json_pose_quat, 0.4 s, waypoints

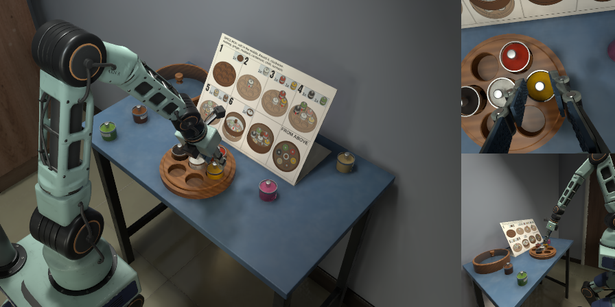R 484 37 86, 41 7 -91, 17 -99 0, 36. Base. Camera -178 -636 1053, 52 48 -71, 68 -74 0
{"arm": {"position": [0.484, 0.037, 0.086], "rotation": [0.017, -0.974, -0.084, -0.211], "gripper": 0.036}, "base": [0.000, 0.000, 0.000]}

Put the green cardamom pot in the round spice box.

{"arm": {"position": [0.474, 0.069, 0.116], "rotation": [0.020, -0.973, -0.092, -0.212]}}
